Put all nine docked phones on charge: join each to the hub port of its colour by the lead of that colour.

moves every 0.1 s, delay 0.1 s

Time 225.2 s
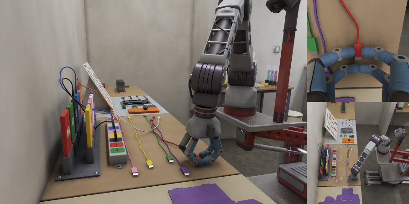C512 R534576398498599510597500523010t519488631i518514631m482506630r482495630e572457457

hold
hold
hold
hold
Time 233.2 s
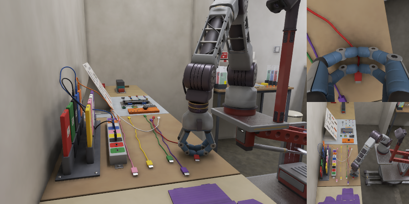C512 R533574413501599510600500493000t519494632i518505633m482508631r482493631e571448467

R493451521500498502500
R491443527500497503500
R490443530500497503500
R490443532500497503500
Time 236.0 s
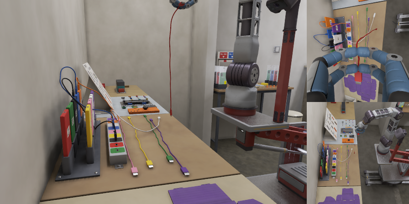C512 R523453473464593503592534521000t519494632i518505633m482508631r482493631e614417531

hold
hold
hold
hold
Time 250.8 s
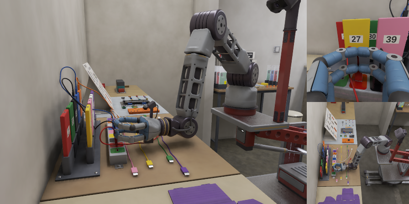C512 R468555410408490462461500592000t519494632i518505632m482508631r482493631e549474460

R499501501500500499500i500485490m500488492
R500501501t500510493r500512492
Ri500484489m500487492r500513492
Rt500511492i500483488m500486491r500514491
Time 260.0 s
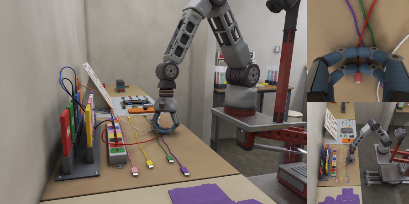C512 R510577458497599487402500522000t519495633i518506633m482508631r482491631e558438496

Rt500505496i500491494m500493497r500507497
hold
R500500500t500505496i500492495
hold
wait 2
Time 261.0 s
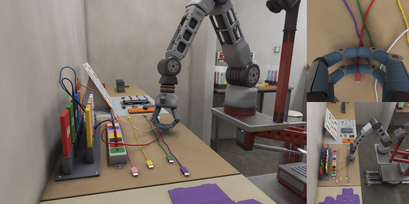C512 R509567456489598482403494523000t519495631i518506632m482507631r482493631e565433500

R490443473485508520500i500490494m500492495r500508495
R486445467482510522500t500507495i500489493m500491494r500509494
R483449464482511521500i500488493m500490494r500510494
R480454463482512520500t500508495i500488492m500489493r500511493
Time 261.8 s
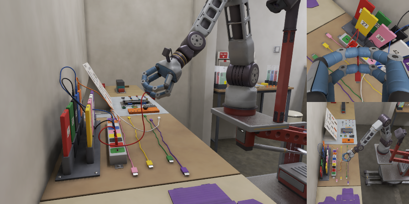C512 R492527426432559456430465562000t519495631i518505632m482507631r482493631e584425503

R460470453481517520500i500484489
R456473453481519520500m500485490r500515490
R451480454482520519500
R448486456481521519500
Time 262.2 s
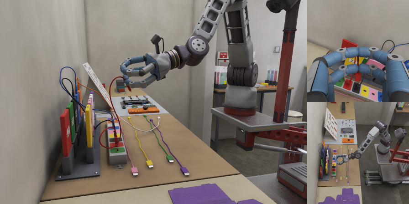C512 R471512404407522469464472589000t519495631i518505631m482507631r482493631e573438480

R448495460481520518500
R449502466482518517500
R452509473484515515500
R457517479488511511500
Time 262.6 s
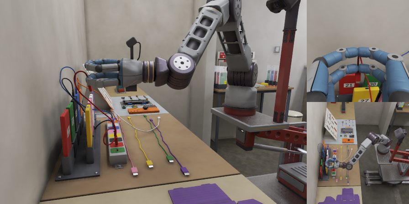C512 R450511390400495495495493600000t519495631i518505631m482507631r482493631e560465458

R467518487492506507500
R480516493496502504500
R490511497
R496506499500500501500
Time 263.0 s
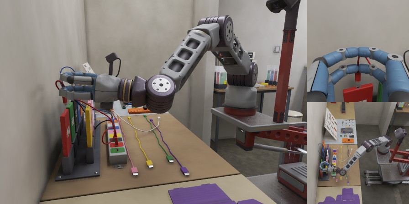C512 R441517386401488501501500600000t519495631i518505631m482507631r482493631e553481452

hold
hold
hold
R500500500500496501500
R500501501501492502500
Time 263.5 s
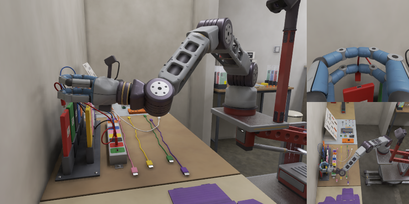C512 R440517386401487501501500600000t519495631i518505631m482507631r482493631e553481453

R500501502502488504500
R500503501502486504500
R500502501501488503500
R500502501501492502500
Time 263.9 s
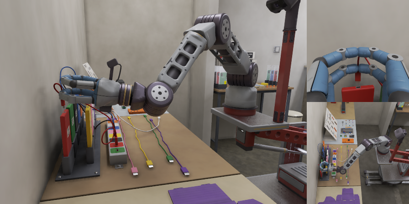C512 R440518386403482484484497599000t519495631i518505631m482507631r482493631e551476457

R500501500
R500500499500499500500
hold
hold
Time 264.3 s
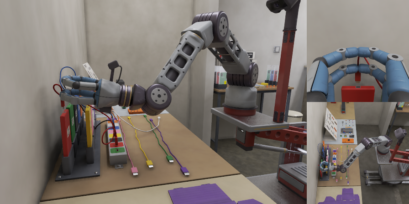C512 R440518386404481479479497598000t519495631i518505631m482507631r482493631e550475458

R502503501
R503507502
R501507501
R499504500
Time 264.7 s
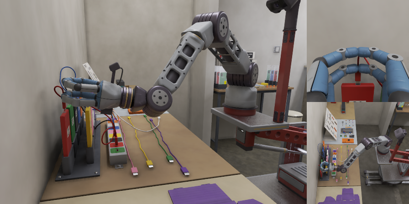C512 R441520387404481479479497598000t519495631i518505631m482507631r482493631e550476458

R498503500
R498503500
R499504500
R500504500
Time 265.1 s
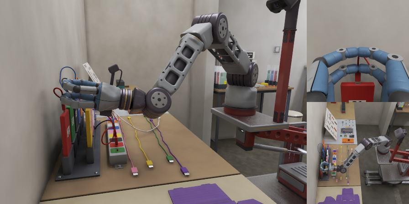C512 R440521387404481479479497598000t519495631i518505631m482507631r482493631e550477458

R500504500
hold
hold
R501504500
R501505500
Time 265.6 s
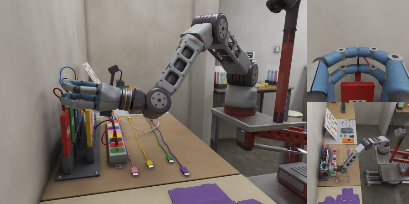C512 R440521387404481479479497598000t519495631i518505631m482507631r482493631e550477458

R502507501
R501509501
R500510500
R500512500
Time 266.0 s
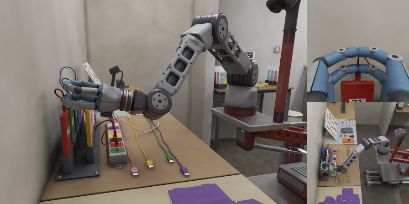C512 R441522387404481479479497598000t519495631i518505631m482507631r482493631e549477457

R501514500
R501512500
R500513500
R500515500
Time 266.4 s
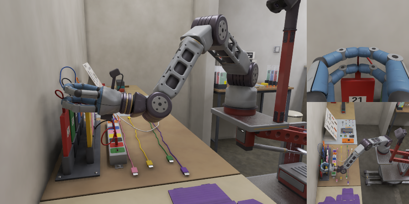C512 R441523387404480479479497598000t519495631i518505631m482507631r482492631e549479457

R500517500
R500519500
R500522500
R499501499500500500500
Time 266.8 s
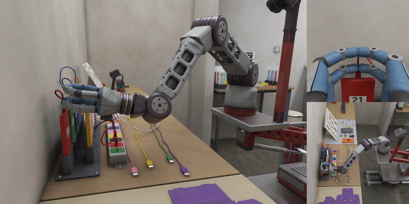C512 R441523387404479479479498598000t519495631i518505631m482508632r482493632e549479457

R500501500501500499500
hold
hold
hold
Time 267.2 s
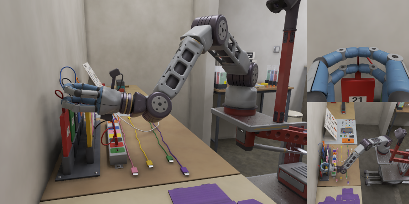C512 R441523387404480479479497598000t519495631i518505631m482507631r482493631e549478457

hold
R500500500
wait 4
R500501500t500508494i500487491m500487491r500513491
R500502500t500500497i500497495m500497495r500503495
R500502500501500499500t500491500i500508499m500506499r500493499
Rt500488501i500512500m500509500r500491500
Rm500511501r500489501
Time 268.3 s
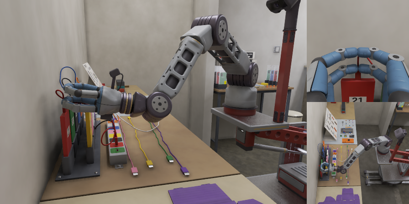C512 R441523387404481479479497598002t519490630i518508630m482510630r482490630e549478457

Rt500495500m500506501r500493501
Rt500499499r500497500
Rr500501500
Rr500501500
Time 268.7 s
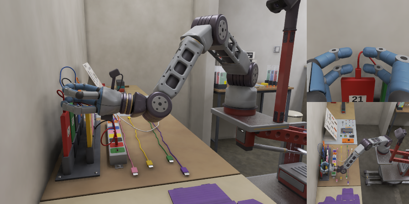C512 R441524387404481479479497598018t519483631i518517631m482517631r482482631e549478457

hold
R506499502501499499500
R516497505503499498500
R532495512507497495500
R548495522511495491500
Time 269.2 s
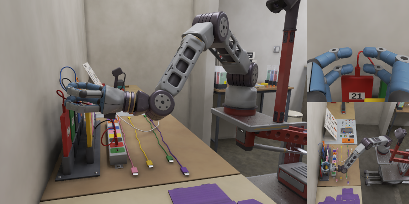C512 R444523388404483478478495597018t519483630i518517631m482517631r482483631e551474458

R556494534516494488500
R555498544521492486500
R550500552523491485500
R545503558524491484500
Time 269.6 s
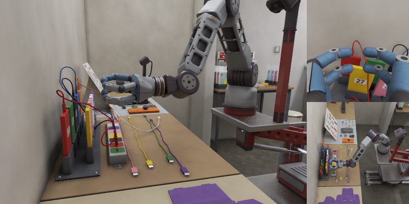C512 R469522404407508465465474590018t519483630i518517631m482517631r482483631e568443476

R540507561524491484500
R535509564523490485500
R531511565522490485500
R528513566521491485500
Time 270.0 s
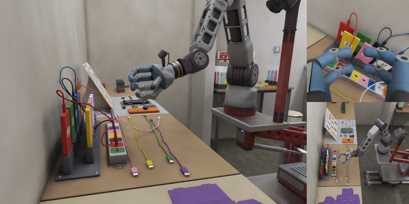C512 R484525426415536461448458574018t519483630i518517631m482517631r482483631e578430494

R525515566521491485500
R522517566520491484500
R519520566520491483500
R516523567519491482500
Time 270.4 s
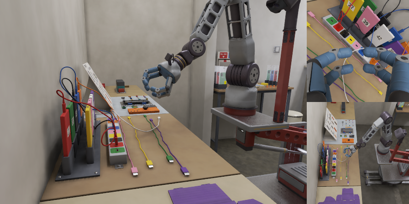C512 R496533458433567466427452548018t519483630i518517631m482517631r482483631e590420516

R514527566518491480500
R511531566517490479500
R508538564516489476500
R506544560514488473500
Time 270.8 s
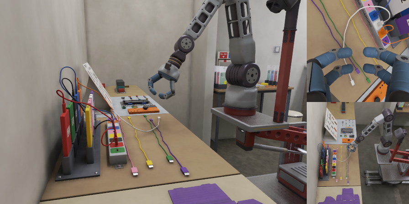C512 R503545485460589478410465525018t519483630i518517631m482517631r482483631e585421521

R503546547511490474500
R501545531508492478500
R499538516505495485500
R499526507503498491500
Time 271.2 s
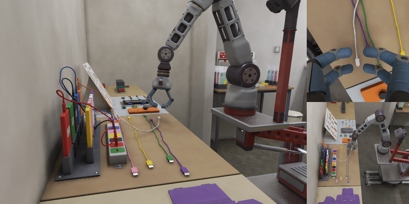C512 R505565503495599489400496508018t519483630i518517631m482517631r482483631e563429521

R500513503
R500505501
hold
hold
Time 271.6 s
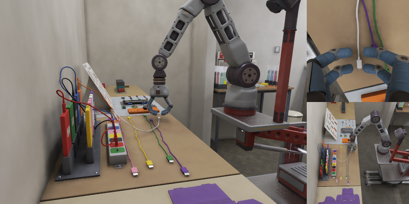C512 R505570504500600490400501507018t519483630i518517631m482517631r482483631e560431520

R499501498500499500500
R499503497500498500500
R499506497499497500500
R499509497499496501500
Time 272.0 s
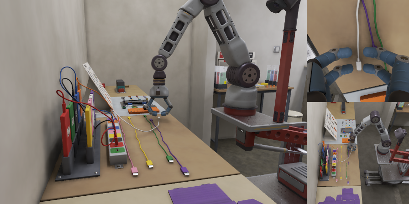C512 R505571503500599490400501504018t519483630i518517631m482517631r482483631e558432520

R499511498
R500512499500499500500
R500510500
R500507500
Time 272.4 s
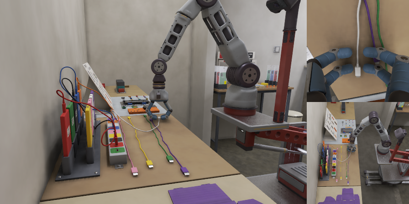C512 R504576502500599490400500502018t519483630i518517631m482517631r482483631e555434519

R500504500
hold
hold
R500501499t500503500i500496500m500496500r500504500
R500501498t500505500i500495500m500495500r500505500
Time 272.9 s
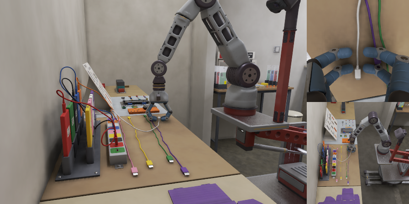C512 R504577502500599490400500502017t519484630i518517631m482517630r482484631e554435519

Ri500495499m500495500r500505500
R500500499t500503500i500494499m500495500r500505500
Rt500503500i500495499m500495500r500505500
Rt500503500i500495500m500495500r500505500
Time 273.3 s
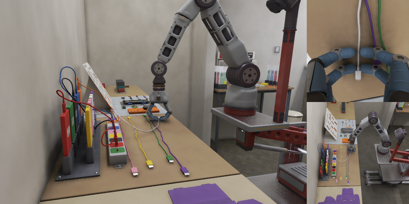C512 R504577502500599490400500502007t519488630i518511630m482511630r482489630e554435518

Rt500504500i500496500m500495500r500505500
Rt500504500i500496500m500495500r500505500
Rt500504500i500495500m500501500r500499500
Rt500504500i500495500r500499499
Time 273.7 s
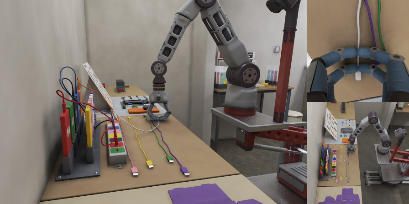C512 R504577502500599490400500502000t519493631i518506631m482508631r482492631e554435518

Rt500505500i500495500m500501499
Rt500505499i500494499
Rt500506499
Rt500502497i500496497m500498499r500501499
Rt500506495i500492494m500494497r500506497
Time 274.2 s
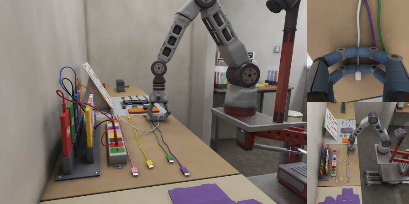C512 R504577502500599490400500502000t519494633i518505632m482509630r482491630e554435519

Rt500509493i500486491m500489494r500511494
Ri500487492r500510495
Ri500486491m500490494r500511494
Rt500509494m500489494
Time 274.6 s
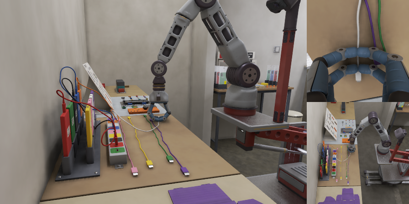C512 R504577502500599490400500502000t519494631i518505631m482508630r482492630e554435518

Rt500510493i500485490m500488493r500512493
R500499500i500484490m500487493r500513493
R500490498500499502500t500511493i500484490m500487492r500513492
R500478495499500505500i500484489
R498461488497503513500
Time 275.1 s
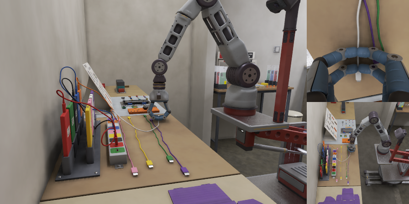C512 R504572501496599489400497502000t519495631i518505631m482508630r482493630e559432519

R495447482496507520500
R491442477493512525500
R486446473490515527500
R480449470485518527500
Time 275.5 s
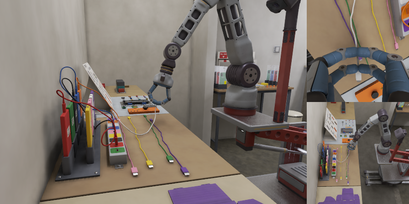C512 R499549491461591483409464520000t519495631i518505631m482508630r482493630e583421521

R475450467481519527500
R470454467478519526500
R468457465475517524500
R464461463472515522500
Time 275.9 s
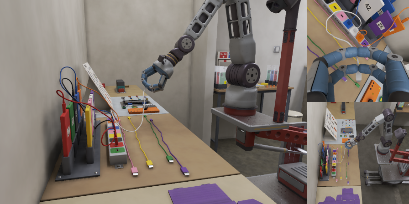C512 R486528477426562475437448557000t519495631i518505631m482508630r482493630e591420520

R459464463469515521500
R452470463467514521500
R448476464466512521500
R444485465467509520500
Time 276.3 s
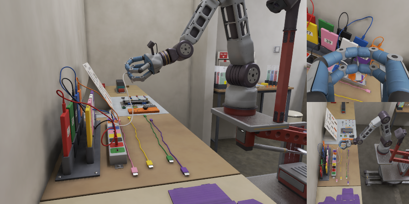C512 R469514463409529471462464585000t519495631i518505631m482508630r482493630e582423513

R440494467468507520500
R444507473474505517500
R453518480483503511500
R467520488491501506500
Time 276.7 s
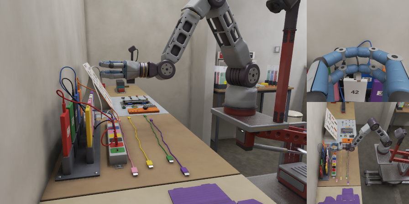C512 R444513450403492477477498597000t519495631i518505631m482508630r482493630e553443494

R481518495
R493511499
hold
R499501500
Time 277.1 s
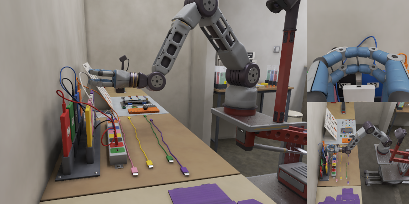C512 R439518448403489477477500597000t519495631i518505631m482508630r482493630e547449491

hold
R500501500
hold
R502503500
R504506501
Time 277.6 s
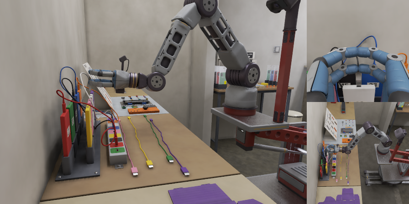C512 R439518448403489477477500597000t519495631i518505631m482508630r482493630e547449491

R504507501
R501505500
R499504499
R499503500
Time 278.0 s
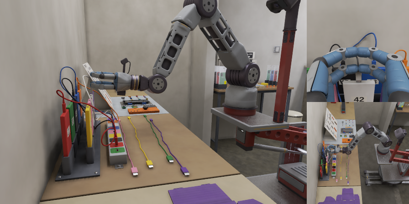C512 R440520448403489477477500597000t519495631i518505631m482508630r482493630e546450491

R499502500
R499502500
R500502500
hold
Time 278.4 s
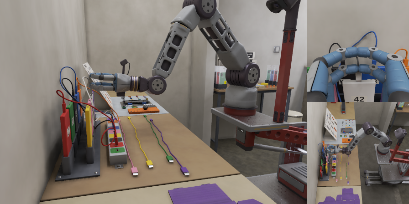C512 R439521448403489477477500597000t519495631i518505631m482508630r482493630e546450490

hold
hold
R500503500
R500504500
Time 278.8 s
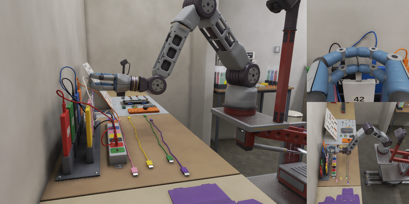C512 R440521448403489477477500597000t519495631i518505631m482508630r482493630e546450490

R501506500
R501508500m500486491
R501510500
R500512500
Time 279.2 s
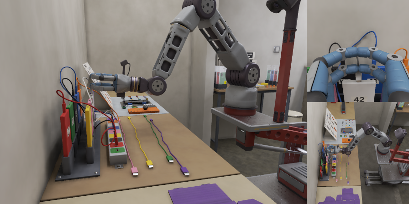C512 R440522448403488477477500597000t519495631i518505631m482508630r482492630e545451490

R500514500
R501516500r500514491
R501518500
R499501500500500500500
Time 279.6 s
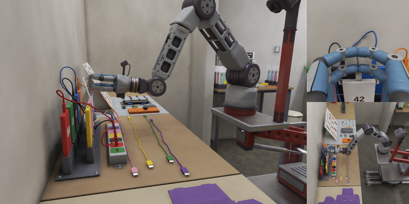C512 R440522448403487477477500597000t519495631i518505631m482508631r482493631e545452490

R500501500501500499500m500486491
hold
hold
hold
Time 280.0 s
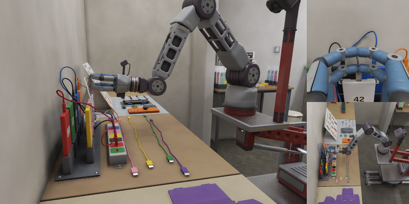C512 R440522448403488477477500597000t519495631i518505631m482508630r482493631e545451490

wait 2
R501503500500500498500
R501505500
R501508500
R500510500
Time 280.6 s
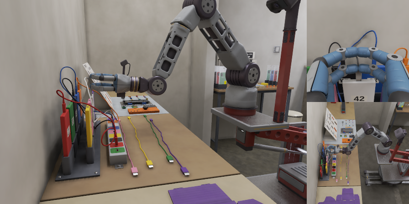C512 R440522448403489477477500597000t519495631i518505631m482508630r482493631e545451490

R500512500
R501513500
R501515500
R501517500
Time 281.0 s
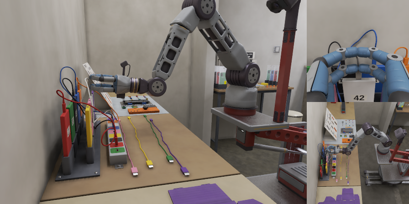C512 R440523448403488477477500597000t519495631i518505631m482508631r482493631e545452490

R501516500
R501518500
R501521500
R501523500
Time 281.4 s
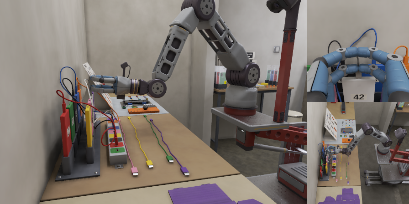C512 R440523448403488477477500597000t519495631i518505631m482508631r482493631e544453489

R499502499500500500500
R500501500501500498500
R501502500500500499500
hold
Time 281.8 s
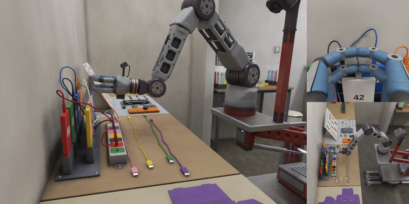C512 R440523448403489477477500597000t519495631i518505631m482508631r482493631e545452490

hold
hold
R500500500
hold
hold
